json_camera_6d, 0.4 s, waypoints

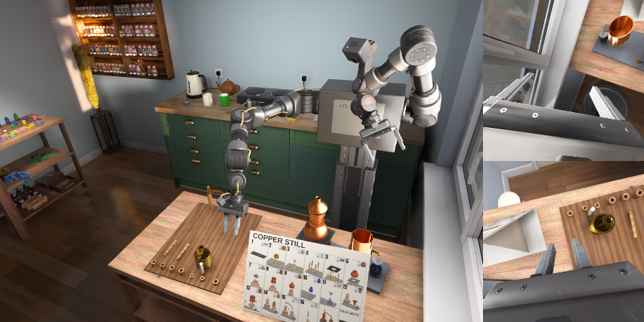R -42 278 1261, -10 99 13, -91 -14 38, 33. L 571 -33 1243, 45 89 1, -74 37 56, 110. Base. Camera 1079, -7 -86 -51
{"right": {"position": [-0.042, 0.278, 1.261], "rotation": [-0.392, 0.078, -0.917, -0.914, -0.143, 0.379], "gripper": 0.033}, "left": {"position": [0.571, -0.033, 1.243], "rotation": [-0.493, 0.258, -0.831, -0.744, 0.371, 0.556], "gripper": 0.110}, "base": [0.000, 0.000, 0.000]}

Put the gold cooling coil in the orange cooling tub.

{"right": {"position": [-0.163, 0.310, 1.295], "rotation": [-0.539, -0.040, -0.841, -0.811, -0.245, 0.531], "gripper": 0.033}, "left": {"position": [0.571, -0.033, 1.243], "rotation": [-0.493, 0.259, -0.831, -0.743, 0.371, 0.557], "gripper": 0.110}, "base": [0.000, 0.000, 0.000]}
